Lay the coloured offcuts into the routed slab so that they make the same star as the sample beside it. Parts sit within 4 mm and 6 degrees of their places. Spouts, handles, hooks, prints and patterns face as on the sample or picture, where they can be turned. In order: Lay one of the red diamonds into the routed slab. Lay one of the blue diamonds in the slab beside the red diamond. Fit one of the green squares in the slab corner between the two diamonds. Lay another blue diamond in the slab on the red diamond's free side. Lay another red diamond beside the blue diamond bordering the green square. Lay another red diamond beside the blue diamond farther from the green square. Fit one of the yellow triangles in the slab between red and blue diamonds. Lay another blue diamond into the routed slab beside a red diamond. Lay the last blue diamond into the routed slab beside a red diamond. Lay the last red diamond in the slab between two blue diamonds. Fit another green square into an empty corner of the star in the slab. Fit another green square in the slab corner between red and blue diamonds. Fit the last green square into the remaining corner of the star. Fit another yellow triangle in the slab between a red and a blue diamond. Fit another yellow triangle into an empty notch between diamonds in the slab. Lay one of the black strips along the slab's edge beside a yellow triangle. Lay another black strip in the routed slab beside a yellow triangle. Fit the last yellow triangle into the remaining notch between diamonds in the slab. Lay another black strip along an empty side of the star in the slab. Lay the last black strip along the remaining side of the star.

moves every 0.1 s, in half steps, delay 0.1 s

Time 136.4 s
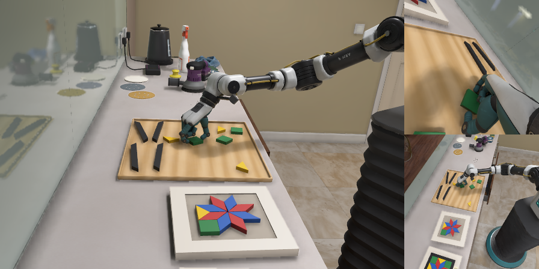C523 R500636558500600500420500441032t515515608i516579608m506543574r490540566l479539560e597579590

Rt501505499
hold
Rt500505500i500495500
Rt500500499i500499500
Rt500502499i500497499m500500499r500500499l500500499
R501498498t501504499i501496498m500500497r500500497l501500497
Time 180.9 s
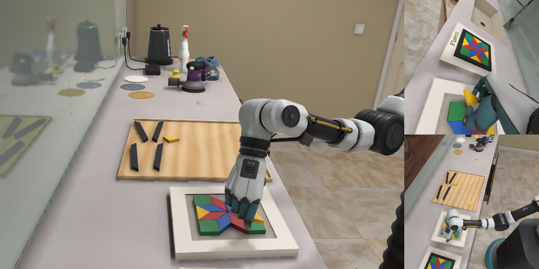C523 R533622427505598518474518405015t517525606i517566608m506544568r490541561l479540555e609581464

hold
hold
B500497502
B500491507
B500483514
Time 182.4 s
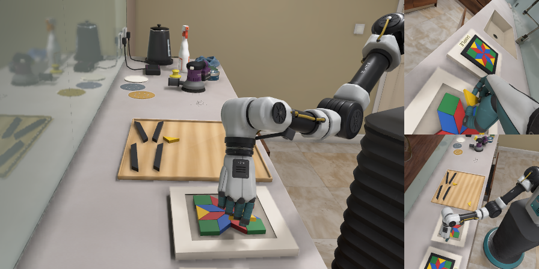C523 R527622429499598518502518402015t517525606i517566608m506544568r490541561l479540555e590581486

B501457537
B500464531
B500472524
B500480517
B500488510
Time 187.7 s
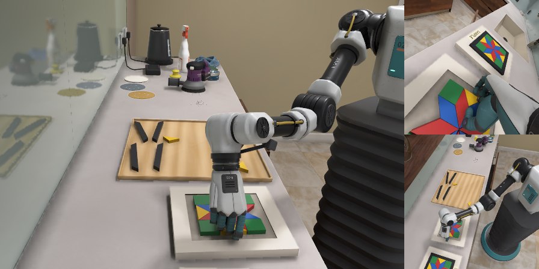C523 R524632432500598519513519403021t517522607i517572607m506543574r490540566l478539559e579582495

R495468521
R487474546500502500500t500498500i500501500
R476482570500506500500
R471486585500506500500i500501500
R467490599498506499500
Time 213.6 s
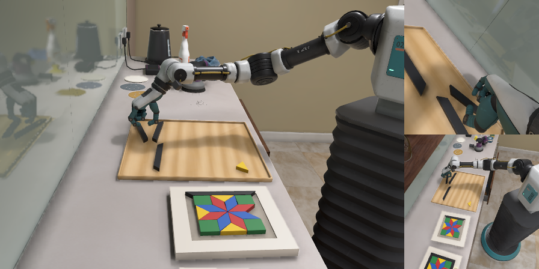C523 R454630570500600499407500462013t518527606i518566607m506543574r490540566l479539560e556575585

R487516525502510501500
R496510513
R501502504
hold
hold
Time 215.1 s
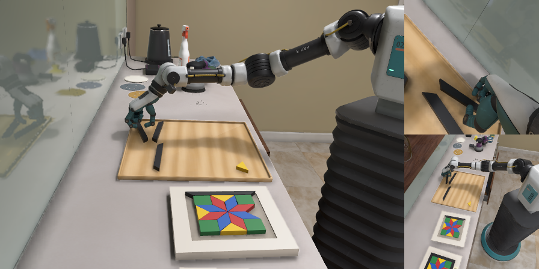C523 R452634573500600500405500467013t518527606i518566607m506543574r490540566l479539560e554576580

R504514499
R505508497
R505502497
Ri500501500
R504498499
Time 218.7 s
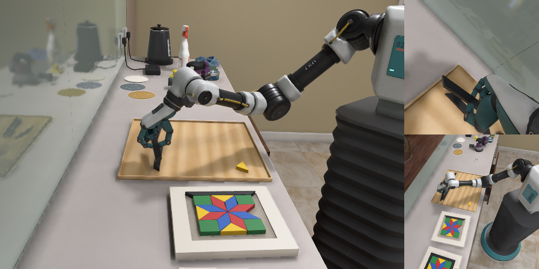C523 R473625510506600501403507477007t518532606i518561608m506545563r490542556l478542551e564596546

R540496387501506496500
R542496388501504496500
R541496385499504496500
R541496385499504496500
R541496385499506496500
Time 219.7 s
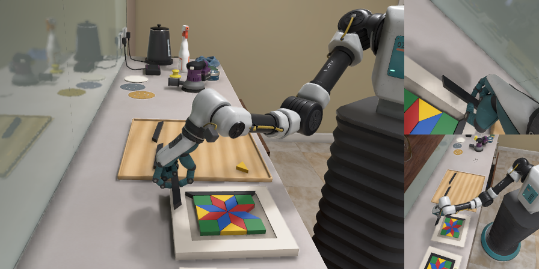C523 R492626455514599502402514485007t518532606i518561608m506545563r490542556l478542551e575586502

R524512441
R518512460
R511508474497502501500
R506504487
hold
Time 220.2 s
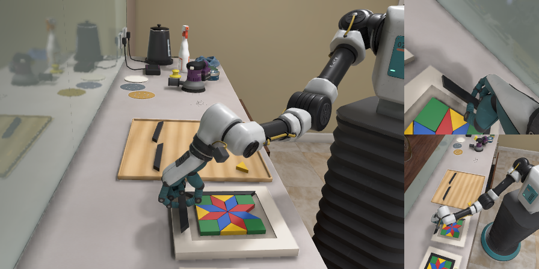C523 R496629443514599501402514487007t518532606i518561608m506545563r490542556l478542551e576581496

hold
hold
R504496499
hold
hold
R502498501
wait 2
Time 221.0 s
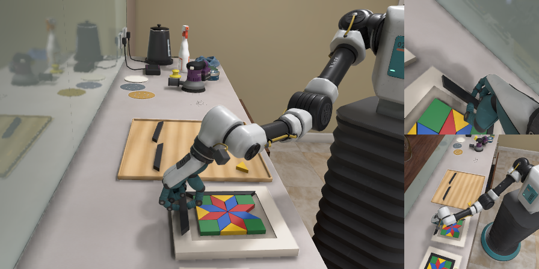C523 R496630443514599501402514487007t518532606i518561608m506545563r490542556l478542551e577581496

R502494501
hold
R508496503
R516496503501498498500
R524498504
R526498505501496498500t499505498i501493496r500501499
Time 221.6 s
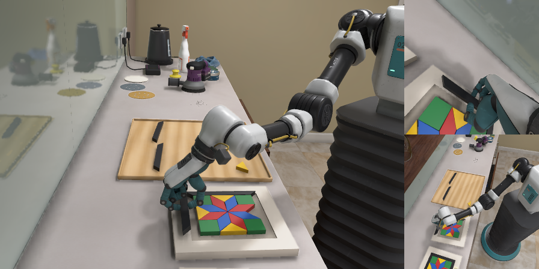C523 R498630444515599501402515486007t518532606i518561608m506545563r490542556l478542551e578583497

R522500503
R516502503
R508502501
R504504499
R504504499
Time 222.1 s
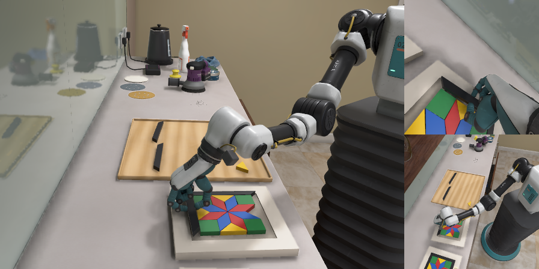C523 R501631444515599502402515485007t517532606i518561608m506545563r490543556l478542551e580585497

hold
R508498501
hold
hold
hold
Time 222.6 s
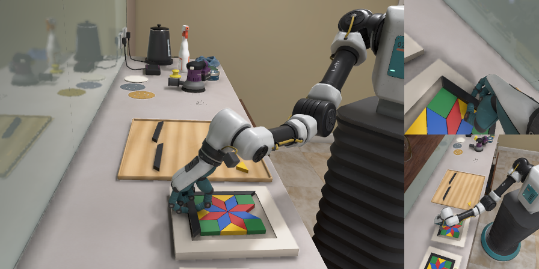C523 R501632444515599502402515485007t517532606i518561608m506545563r490543556l478542551e581586497

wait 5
R502496501500502500500
R503496499500504500500
hold
Rt500504499i501495498
Rt500501499i500498499
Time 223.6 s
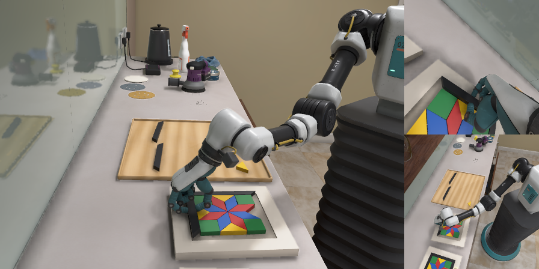C523 R501632444515599501402515487007t517532606i518561608m506545563r490543556l478542551e581586497

Rt500499500i500501500
Rt500497500i500503500
Rt500495501i500504500
Rt500497500m500499504r500499504l500499503
Rm500498507r500499503
Rm500498507r500498507l501498506
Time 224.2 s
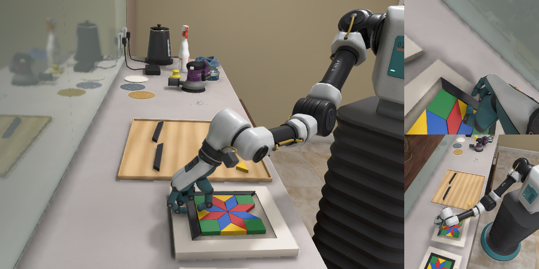C523 R501632444515599501402515487013t517528607i518565608m506545564r490543556l478541551e581586497

Rm500500506r500499504l500499503
Rm500500505
Rr500500502l500500502
hold
Rr500500502
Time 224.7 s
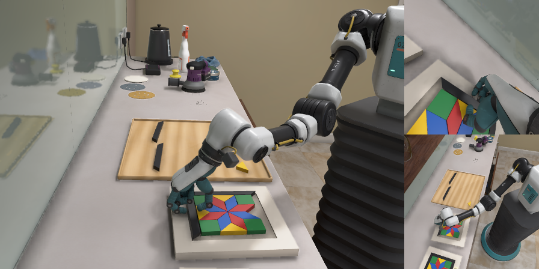C523 R501632444515599501402515487012t517528606i518566608m506543574r490541563l478539557e581586497

Rr500500502l501500502
R504490501
R504478501
R505468510r500499501
R503466528
R506478546t499490501i498512500
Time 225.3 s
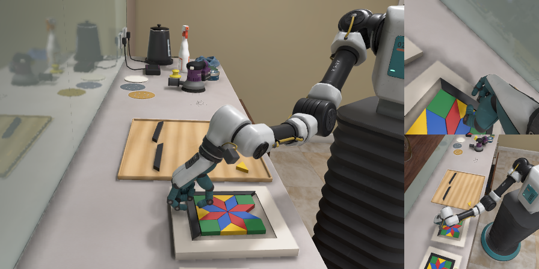C523 R502628445515599501402515487012t517528606i518566608m506543574r490540566l479539559e581587498

R505492553t498489501
R506504544503502499500t498490501
R504508531t499496500
R503506516
hold
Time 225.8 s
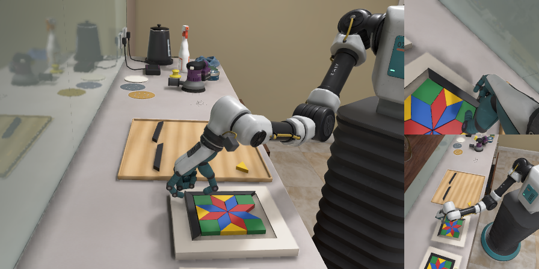C523 R502628455516599502402516488029t516516607i516578608m506543574r490540566l479539559e583592503

hold
hold
R504506501
R504516499
R504520499
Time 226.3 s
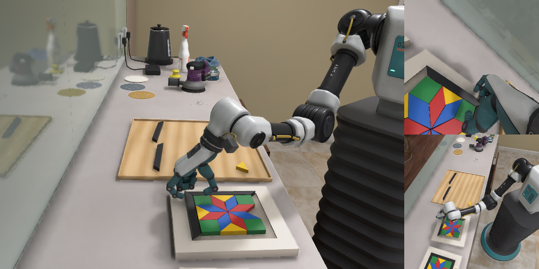C523 R502629456516599502402516488030t516516607i516578608m506543574r490540566l479539559e583593504

R503514499
R506508500499500502500
R510502501
R512498502
R510496501
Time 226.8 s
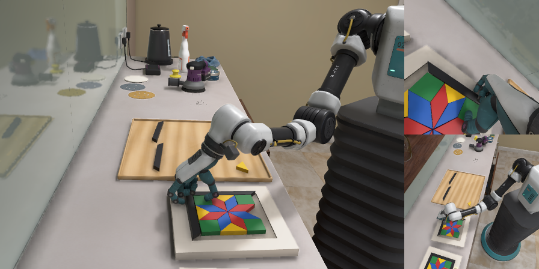C523 R503633456515599502402515488030t516516607i516578608m506543574r490540566l479539559e584594504

R508496501
hold
R503496499
R501494498
R501490498
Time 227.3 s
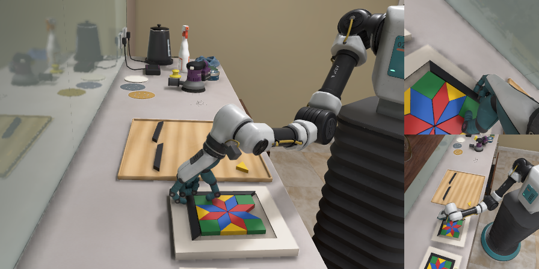C523 R504633456515599502402515488030t516516607i516578608m506543574r490540566l479539559e585595505

R500484500
R502478501
R502474501
hold
R503490499
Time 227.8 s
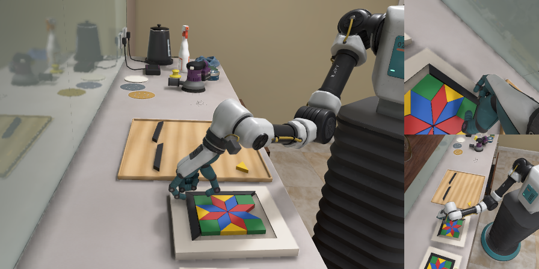C523 R503629456515599502402515488030t516516607i516578608m506543574r490540566l479539559e584594504

hold
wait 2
R504488508t501504499i501496500
R505480516
R507476534500504500500i500499499
R512480553499506502500t500503499i500498499r500500499
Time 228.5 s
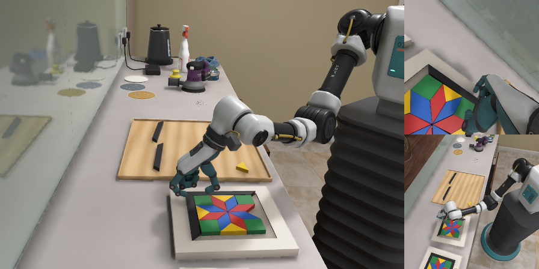C523 R504627457515599502402515488025t516519607i517575608m506543574r490540566l479539559e584594504

R513484574498508506500t499500500i500499500r500501500
R516488590499508508500t500501500i501497500r500500499
R519492601501510509500t500502500i500495499m500500497r500500498l500500498
R520494608501510511500t501499500i499500500m500500501r499500500l500500501
R520496610501510511500t500499500i499502500m500500501r500500501l500500501
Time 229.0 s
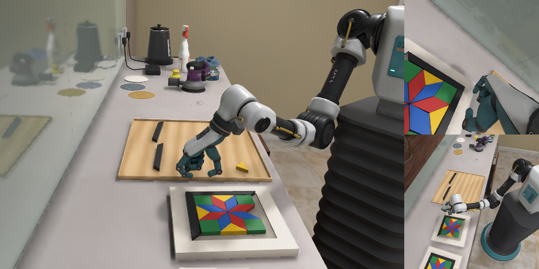C523 R506624475511599500401511494022t516521606i517572607m506543573r490540565l479539559e588603516

R520496608501510511500
R519496599501510511500
R517496586501510509500
R514496572500508506500
R511498556501506503500
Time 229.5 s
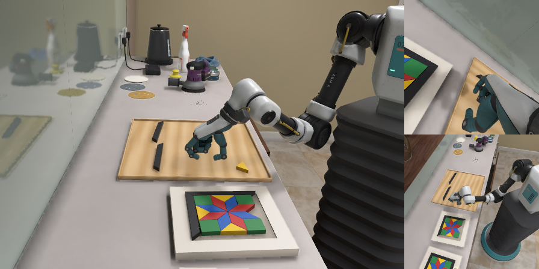C523 R510624500501600500400501502023t516520606i516574607m506543574r490540566l479539560e594612538

R507498541
R506498525
R504498514500502500500
hold
hold
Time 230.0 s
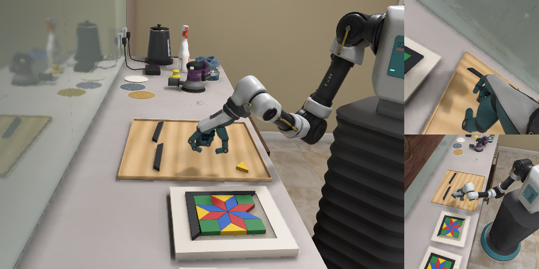C523 R511624510500600500400500506024t516520606i516574607m506543574r490540566l479539560e594613550

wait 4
R501498498
hold
hold
hold
B497499503
B488497511
B476493522
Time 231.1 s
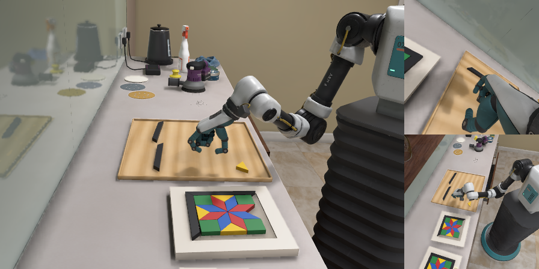C523 R511624509500600500400500506024t516520606i516574607m506543574r490540566l479539560e594612550

B464489533
B455486540
B449484545
B449484547
B451485545
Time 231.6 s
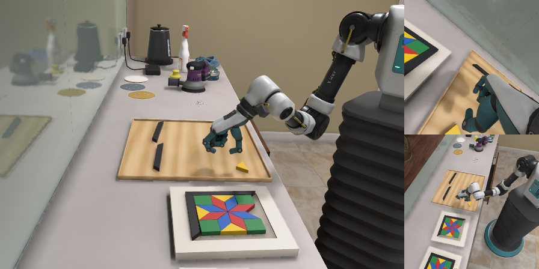C523 R525624511500600500400500492024t516520606i516574607m506543574r490540566l479539560e601612564

R499500491 B458487539
B467489531
B479493520
B491497509
hold
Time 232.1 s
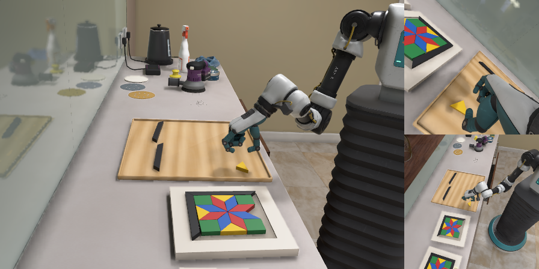C523 R536624513500600499402500480024t516520606i516574607m506543574r490540566l479539560e605612572

hold
hold
hold
hold
hold
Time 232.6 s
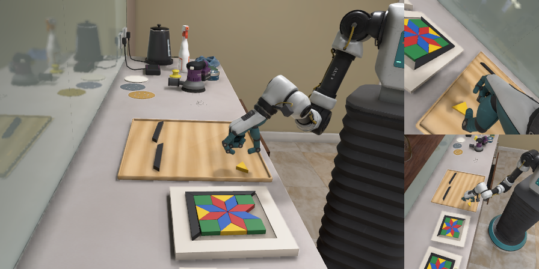C523 R535624512500600500402500480024t516520606i516574607m506543574r490540566l479539560e605613572

hold
hold
hold
R504508499
R506518502
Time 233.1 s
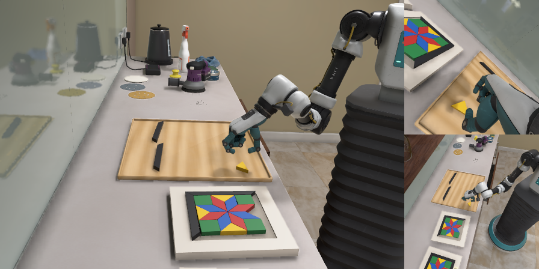C523 R536624512500600500402500480024t516520606i516574607m506543574r490540566l479539560e605613572

R506530502
R504534501
R503530499
R503522499
hold
